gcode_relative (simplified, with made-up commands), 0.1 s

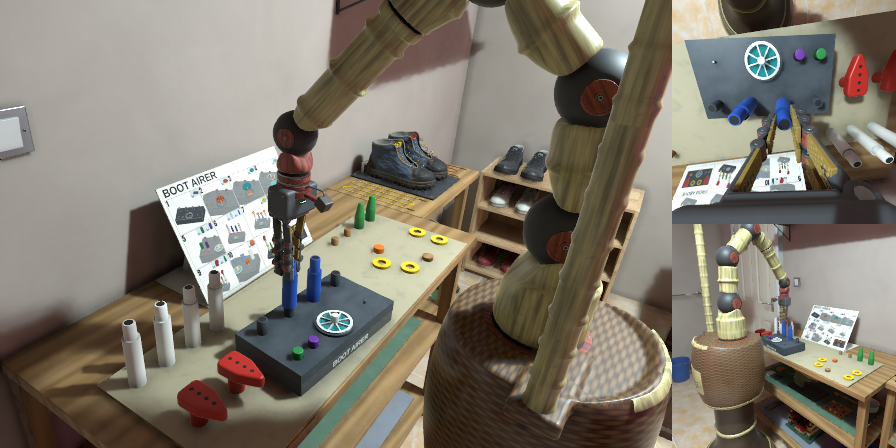R 495 140 188, 0 3 -100, 3 100 3, 22. Camera -85 816 741, 51 -73 -45, -80 -60 6

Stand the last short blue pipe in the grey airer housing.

G91 G1 X0.0 Y0.4 Z-3.2 A0.0 B0.0 C0.0 S10.3
